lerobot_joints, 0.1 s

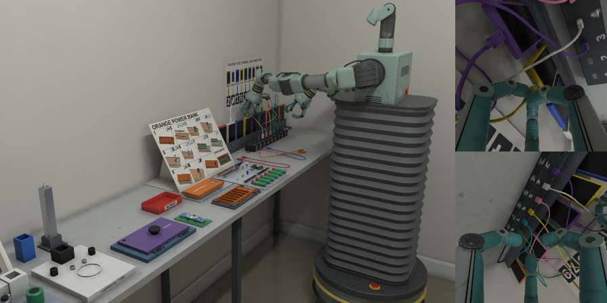R joints 50 31 -59 126 67 -125 110, 536 -133 175, 67 1 -74, 74 1 67, 31, tips 0 -23 132, 20 12 133, -20 12 132. L joints 78 -3 -71 40 77 -87 69, 732 -1 170, 42 -2 -91, -91 -2 -42, 1, tips 0 1 123, 12 -5 134, -12 -4 134. Torso joints 386. Base. Camera -487 2041 679, 53 -80 -29, -84 -55 0
{"right_j1.pos": 50.1, "right_j2.pos": 31.3, "right_j3.pos": -59.4, "right_j4.pos": 125.7, "right_j5.pos": 67.0, "right_j6.pos": -125.4, "right_j7.pos": 110.0, "right_grip.pos": 22, "right_thumb_x.pos": 0.0, "right_thumb_y.pos": -23.3, "right_thumb_z.pos": 132.3, "right_index_x.pos": 20.3, "right_index_y.pos": 11.9, "right_index_z.pos": 132.8, "right_middle_x.pos": -20.2, "right_middle_y.pos": 11.7, "right_middle_z.pos": 132.1, "left_j1.pos": 78.1, "left_j2.pos": -3.5, "left_j3.pos": -71.0, "left_j4.pos": 39.9, "left_j5.pos": 76.8, "left_j6.pos": -86.8, "left_j7.pos": 68.6, "left_grip.pos": 1, "left_thumb_x.pos": 0.0, "left_thumb_y.pos": 0.8, "left_thumb_z.pos": 123.0, "left_index_x.pos": 11.8, "left_index_y.pos": -5.1, "left_index_z.pos": 133.7, "left_middle_x.pos": -11.7, "left_middle_y.pos": -4.3, "left_middle_z.pos": 133.8, "t1.pos": 385.5, "forward.pos": 0.0, "left.pos": 0.0, "turn_left.pos": 0.0}

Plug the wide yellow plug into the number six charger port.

{"right_j1.pos": 50.1, "right_j2.pos": 31.3, "right_j3.pos": -59.4, "right_j4.pos": 125.5, "right_j5.pos": 67.0, "right_j6.pos": -125.2, "right_j7.pos": 109.8, "right_grip.pos": 22, "right_thumb_x.pos": 0.0, "right_thumb_y.pos": -22.6, "right_thumb_z.pos": 132.3, "right_index_x.pos": 20.2, "right_index_y.pos": 11.8, "right_index_z.pos": 132.9, "right_middle_x.pos": -19.7, "right_middle_y.pos": 11.3, "right_middle_z.pos": 132.0, "left_j1.pos": 77.9, "left_j2.pos": -3.6, "left_j3.pos": -71.1, "left_j4.pos": 39.5, "left_j5.pos": 76.9, "left_j6.pos": -86.8, "left_j7.pos": 68.3, "left_grip.pos": 14, "left_thumb_x.pos": 0.0, "left_thumb_y.pos": 20.9, "left_thumb_z.pos": 133.7, "left_index_x.pos": 15.8, "left_index_y.pos": -9.2, "left_index_z.pos": 132.1, "left_middle_x.pos": -15.7, "left_middle_y.pos": -9.6, "left_middle_z.pos": 132.2, "t1.pos": 385.4, "forward.pos": -0.2, "left.pos": 0.0, "turn_left.pos": 0.0}
